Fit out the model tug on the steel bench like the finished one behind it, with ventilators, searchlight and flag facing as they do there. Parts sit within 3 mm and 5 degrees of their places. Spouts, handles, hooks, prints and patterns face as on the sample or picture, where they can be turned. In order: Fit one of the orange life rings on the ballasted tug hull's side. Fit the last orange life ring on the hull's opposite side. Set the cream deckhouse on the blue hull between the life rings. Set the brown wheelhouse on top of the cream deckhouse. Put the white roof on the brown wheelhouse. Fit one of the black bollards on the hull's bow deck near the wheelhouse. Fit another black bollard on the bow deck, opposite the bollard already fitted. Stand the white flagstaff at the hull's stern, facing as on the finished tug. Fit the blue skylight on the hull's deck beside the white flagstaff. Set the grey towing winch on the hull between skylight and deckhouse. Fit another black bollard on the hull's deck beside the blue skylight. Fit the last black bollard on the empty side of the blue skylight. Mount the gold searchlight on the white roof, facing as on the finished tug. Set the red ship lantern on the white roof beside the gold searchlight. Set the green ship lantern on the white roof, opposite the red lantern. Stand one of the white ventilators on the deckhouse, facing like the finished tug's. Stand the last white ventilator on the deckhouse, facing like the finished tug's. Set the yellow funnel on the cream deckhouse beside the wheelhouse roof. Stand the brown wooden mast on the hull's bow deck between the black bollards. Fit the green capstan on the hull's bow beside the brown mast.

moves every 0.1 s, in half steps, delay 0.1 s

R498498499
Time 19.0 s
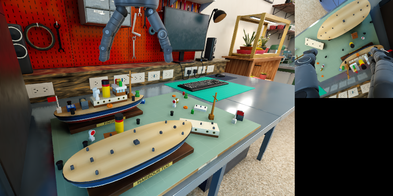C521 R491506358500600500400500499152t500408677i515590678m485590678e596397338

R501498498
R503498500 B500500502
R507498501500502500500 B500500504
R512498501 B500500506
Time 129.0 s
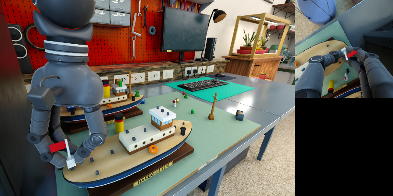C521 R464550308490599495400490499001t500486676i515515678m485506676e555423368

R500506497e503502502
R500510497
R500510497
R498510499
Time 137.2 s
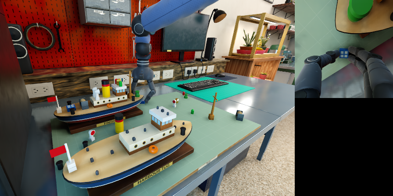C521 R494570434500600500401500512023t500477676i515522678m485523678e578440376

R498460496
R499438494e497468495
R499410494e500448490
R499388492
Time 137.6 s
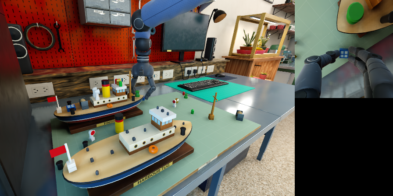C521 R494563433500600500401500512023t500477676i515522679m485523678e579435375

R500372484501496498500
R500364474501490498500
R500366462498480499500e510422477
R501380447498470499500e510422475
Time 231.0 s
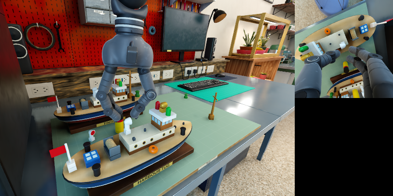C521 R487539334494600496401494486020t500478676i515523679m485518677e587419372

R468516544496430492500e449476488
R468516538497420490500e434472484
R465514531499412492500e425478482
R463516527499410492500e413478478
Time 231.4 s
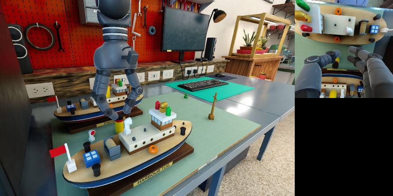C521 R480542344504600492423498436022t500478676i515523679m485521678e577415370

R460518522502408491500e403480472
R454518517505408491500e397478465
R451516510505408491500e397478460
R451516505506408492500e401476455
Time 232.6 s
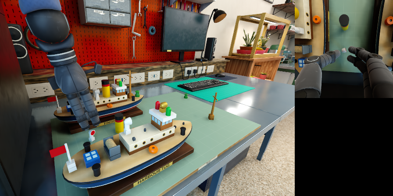C521 R454555351514598516554506416022t500478676i515523679m485521678e530406351

hold
hold
hold
hold
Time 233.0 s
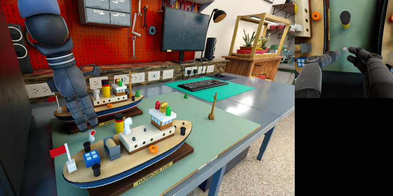C521 R453556351513598516554506416022t500478676i515523679m485521678e529408351

hold
R500508497501498498500
R500520497
R498536496
R500542497
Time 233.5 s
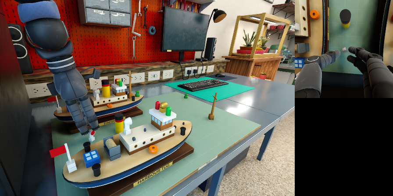C521 R453559351514598517555506417022t500478676i515523679m485521678e528409351

R500534497
R500518497
R500506497
hold
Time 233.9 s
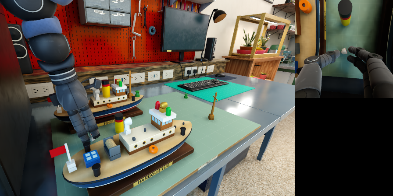C521 R453566350514598517555506417022t500478676i515523679m485521678e526415352

hold
hold
Rt500504500i500494499m500495500
hold
Ri500494500m500495500
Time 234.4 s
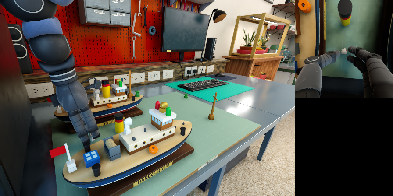C521 R453566351514598517555506417018t500479676i515520678m485519678e526415352

Rt500504500i500495500m500495500
Ri500495500m500495500
Rt500504501i500495500m500495500
Rt500498500i500500499m500495500
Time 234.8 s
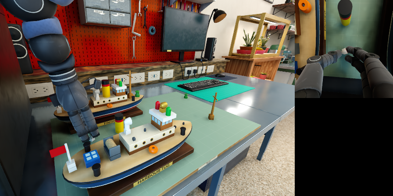C521 R453566351514598517555506417009t500483676i515515679m485513678e526415352

Ri500500499m500495500
Rt500502499i500497499m500499500
Rt500507499i500495499m500499499
Rt500510497i500493498m500497498
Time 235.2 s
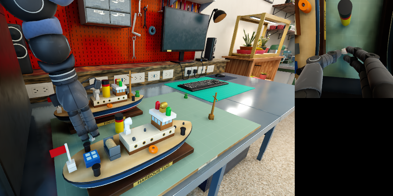C521 R453566351514598517555506417007t500482677i515515678m485509678e526415352

Rt500509497i500492497m500496498
Ri500491497
Ri500490497
hold
hold
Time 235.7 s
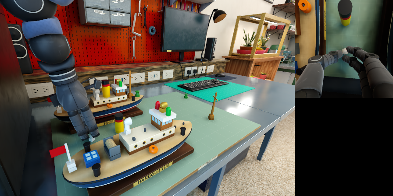C521 R453566351514598517555506417003t500485676i515515679m485506676e526415352

R501490496
R502480494500498500500
R508464481500496500500e509474495
R516452464500492500500e515460491
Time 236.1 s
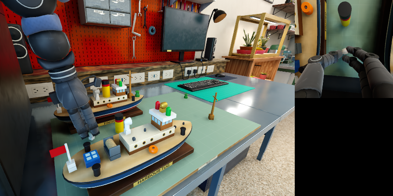C521 R454564350514598517555507417003t500485676i515515679m485506676e527414352

R526440441500478500500e521446486
R535434426498460499500e526436483
R544434421500446497500
R548436426500438497500
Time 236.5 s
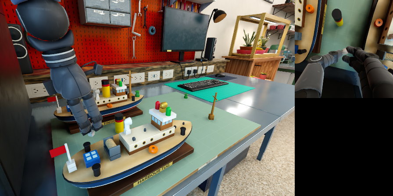C521 R460551338510598519571507430003t500485676i515515679m485506676e532402349

R556436432500432497500
R564436444498432496500e565430488
R574436454498432496500e581430490
R578440465500436497500e594440497
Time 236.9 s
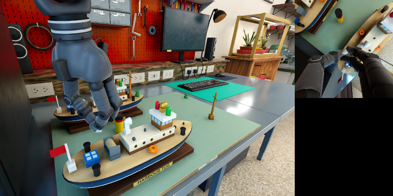C521 R472538325501597522595505471003t500485676i515515679m485506676e542386345

R579448473500448497500e596452504
R574464480500464497500e583470507
R560494486500480497500e556494513
R544518489498490499500e529512518
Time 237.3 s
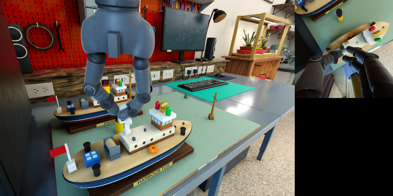C521 R488529320494597522600505504003t500485676i515515679m485506676e560375345

R523532493498496499500
R509532495t500506498i500489496
R504524495
R501514496
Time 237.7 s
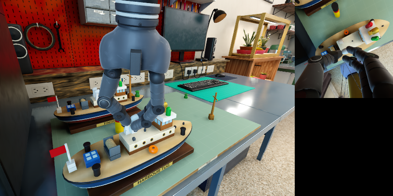C521 R493536319494598521600504507003t500485676i515515679m485506676e562378348

R501506496
hold
R498498499
hold
hold
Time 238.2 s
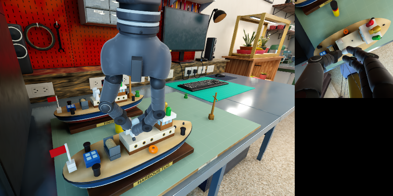C521 R493537319494598521600504507003t500485676i515515679m485506676e561380349

hold
hold
R500498497503498500500
R500500497506496499500
R500502497506494499500
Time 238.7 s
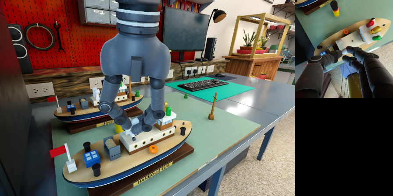C521 R493537319494597522600504508003t500485676i515515679m485506676e560380348

R497504498504494501500
R498504499503496500500
R500504497
R500506497
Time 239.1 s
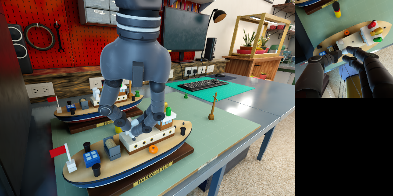C521 R493539319494597524599504512003t500485676i515515679m485506676e558380348

R498508496
R500508497
R500512497
R500514497
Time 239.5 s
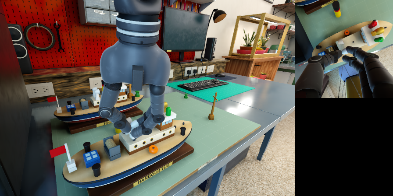C521 R493540319494597525599504512003t500485676i515514678m485506676e557381348

R500510497
R500506497
hold
hold
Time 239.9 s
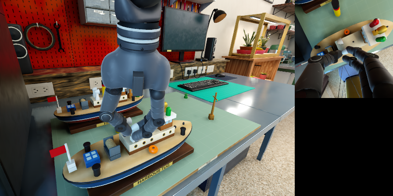C521 R493542319494597525599503512003t500485676i515515679m485506676e556383349

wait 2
R500500497t500503499i500495498
R500498497t500499500i500499500
R500496497t500498500i500501500m500502500
R500494497t500497500i500502500m500503500
R498490496t500496500i500504500m500505500e510492497
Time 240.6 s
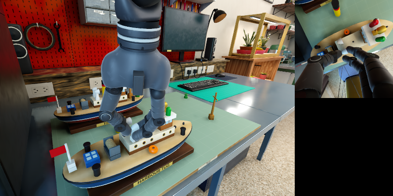C521 R493541319494597525599503512006t500483677i515516679m485506676e556382349

R498480499t500492500i500508499m500512501e515486494
R496464505t500488500i500512499m500519501e528478494
R492450517t500491500i500509500m500517502e541474494
R483452538497506500500e547482501
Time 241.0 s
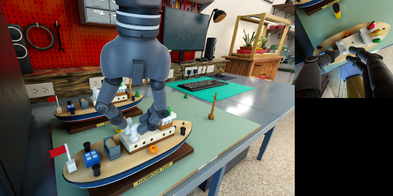C521 R493536320494597525599504512027t500473677i515525678m485520677e559379347

R475464561494512498500i500502500m500505501e547498511
R465484587487522495500e534520524
R457502604482532494500e521540534
R454516611478538496500e511556541
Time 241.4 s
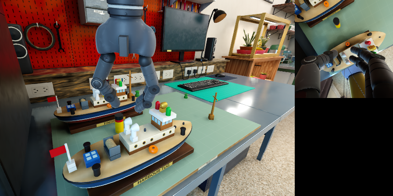C521 R487531335498598518600502500035t500470677i515529678m485528678e567378349

R455528609480540497500e502564542
R458538602481536498500e492572542
R464548591484530500500
R473554567492520501500e496590548
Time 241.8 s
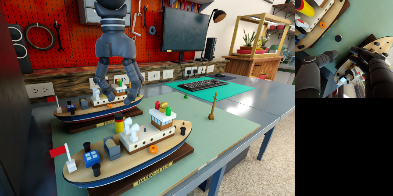C521 R478538357504600502596497474035t500470677i515529678m485528678e567390357

R481554544497510500500e495584542
R491544518
R495532506502500501500
R497520498
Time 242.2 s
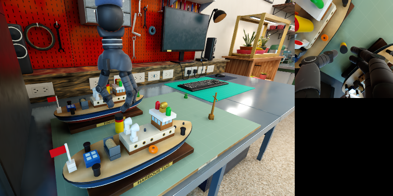C521 R475548366504600498594496467035t500470677i515529678m485528678e566405364

R500514497
hold
hold
hold
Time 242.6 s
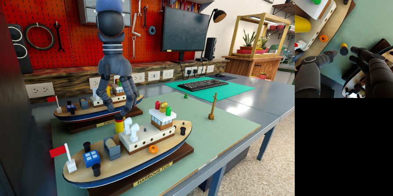C521 R475551367504600499594496467035t500470677i515529678m485528678e565407365

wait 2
R498504496
R498512496
R500528497e500540516
R500538497e504562524
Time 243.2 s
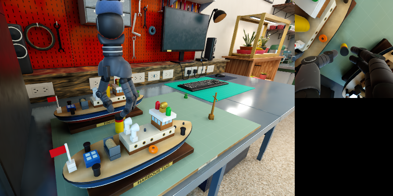C521 R475553366504600499594496467035t500470677i515529678m485528678e565408365

R500540497e504558521
R500534497
R498522496
R498510496
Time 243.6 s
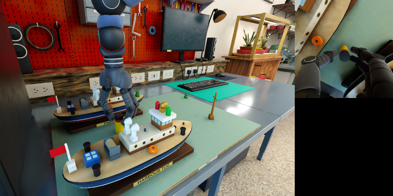C521 R475561366504600499594496467035t500470677i515529678m485528678e565418369

hold
hold
hold
Rt500505500i500495500m500495500
hold
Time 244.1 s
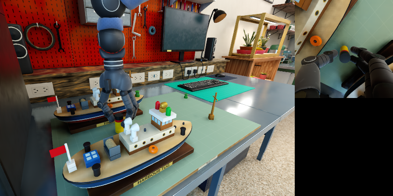C521 R475562366504600499594496467035t500471677i515529678m485528678e565419369

Rt500505500i500495500m500495500
Rt500505500i500495500m500495500
Rt500505500i500495500m500495500
Rt500505500i500495500m500495500
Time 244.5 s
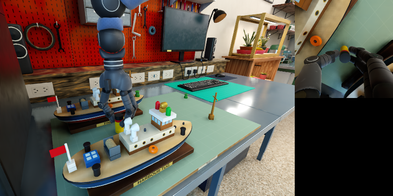C521 R475562366504600499594496467023t500477677i515522678m485522678e565419369

Rt500499500i500495500m500500499
Rt500503499i500498499m500497499
Rt500507497i500496498m500494498
Rt500511496i500495498m500492498
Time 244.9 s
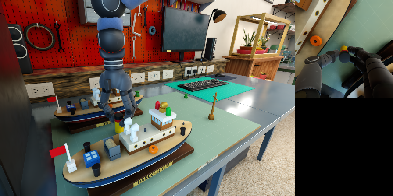C521 R475562366504600499594496467021t500477677i515520678m485521678e565419369

Rt500508497i500496498m500494498
Rm500494498
hold
hold
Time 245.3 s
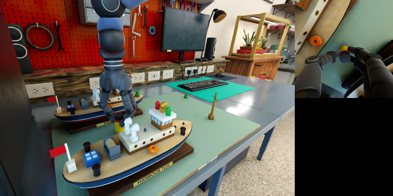C521 R475562366504600499594496467019t500478676i515520678m485521678e565419369

R500490497
R500480497
R501464493
R504450488500502500500
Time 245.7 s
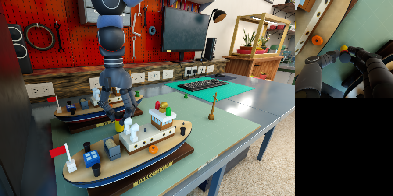C521 R475560366503600499594496467019t500478676i515520678m485521678e565418369

R514434475500510500500
R526424460500520500500e535458492
R538424446500534500500t500509498i500494499m500492498
R545430433500546500500t500510497i500494498
